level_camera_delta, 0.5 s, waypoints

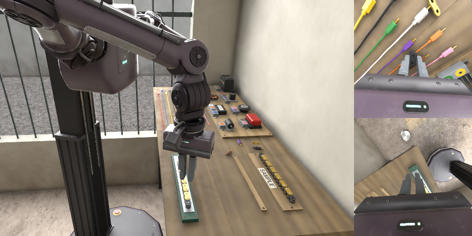R 34 403 514, 0 100 0, -95 0 33, 10. L 79 572 1575, 0 100 0, 65 0 76, 17. Base. Camera 596, 1 44 90, 100 -2 0

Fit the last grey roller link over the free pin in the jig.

R500500500500499500500 L499482497500500499483 B499500500
